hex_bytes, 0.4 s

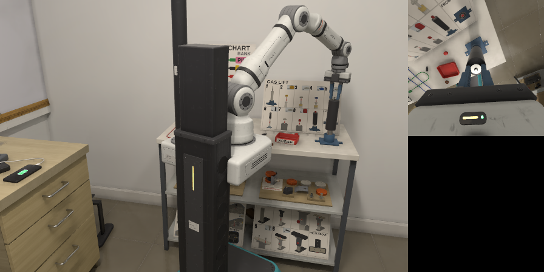R 635 367 1577, -1 100 0, 80 1 -60, 23. Base. Camera 606, 0 34 94, 100 0 0

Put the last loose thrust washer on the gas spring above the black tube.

8037FF832800800800FFF800800800
